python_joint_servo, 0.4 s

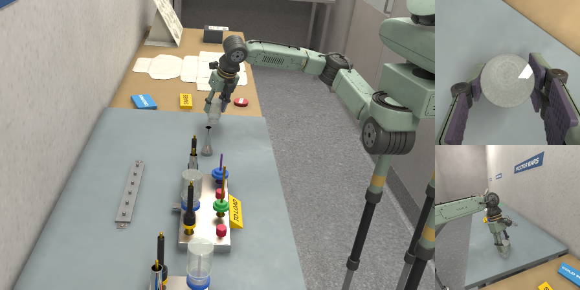R joints 97 99 -79 97 81 -93 -110, 605 -456 67, 12 -33 -94, -94 -35 0, 49. Torso joints 599. Base. Camera 1009 981 715, -25 -84 -47, -97 25 7
arm.servo_j([1.687, 1.736, -1.383, 1.700, 1.418, -1.615, -1.920])
arm.gripper.move(0.049)
torso.move(0.599)
base.move(0.000, 0.000, 0.000)

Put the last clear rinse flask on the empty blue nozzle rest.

arm.servo_j([1.671, 1.838, -1.263, 1.661, 1.543, -1.688, -2.040])
arm.gripper.move(0.046)
